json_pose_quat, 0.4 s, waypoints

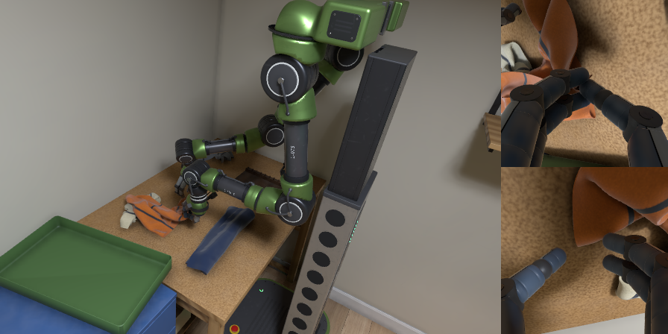R 514 74 59, 12 13 -98, 1 99 13, 34, tips 0 -26 145, 12 25 147, -12 25 146. L 385 212 91, 48 -24 -84, -79 29 -54, 0, tips 0 4 145, 12 -5 148, -12 0 145. Base. Camera -218 998 939, 37 -77 -52, -86 -50 13
{"right": {"position": [0.514, 0.074, 0.059], "rotation": [0.059, 0.008, 0.996, 0.066], "gripper": 0.034, "thumb": [0.000, -0.026, 0.145], "index": [0.012, 0.025, 0.147], "middle": [-0.012, 0.025, 0.146]}, "left": {"position": [0.385, 0.212, 0.091], "rotation": [0.136, -0.544, 0.791, -0.245], "gripper": 0.000, "thumb": [0.000, 0.004, 0.145], "index": [0.012, -0.005, 0.148], "middle": [-0.012, 0.000, 0.145]}, "base": [0.000, 0.000, 0.000]}

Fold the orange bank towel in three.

{"right": {"position": [0.512, 0.077, 0.023], "rotation": [0.030, -0.001, 0.998, 0.052], "gripper": 0.035, "index": [0.012, 0.026, 0.146]}, "left": {"thumb": [0.000, -0.018, 0.132], "index": [0.012, 0.017, 0.136], "middle": [-0.012, 0.012, 0.138]}}
